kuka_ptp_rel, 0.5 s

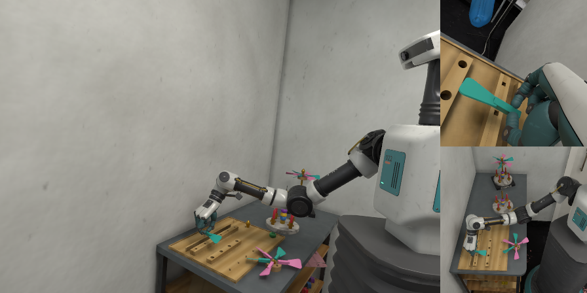R joints 35 20 67 48 -83 -56, 567 -312 64, 0 0 -100, 64 77 0, 0, tips 17 35 106, 19 55 108, 6 45 64, -10 42 57, -22 41 52. Torso joints 457. Base. Camera 477 676 545, 6 -99 -12, -99 -7 9

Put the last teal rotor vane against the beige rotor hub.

PTP_REL {A1 -22.06, A2 5.67, A3 34.90, A4 1.94, A5 -0.77, A6 22.01}
GRIP(0.0)
SET_thumb({thumb_x 0.8, thumb_y 1.0, thumb_z 0.0})
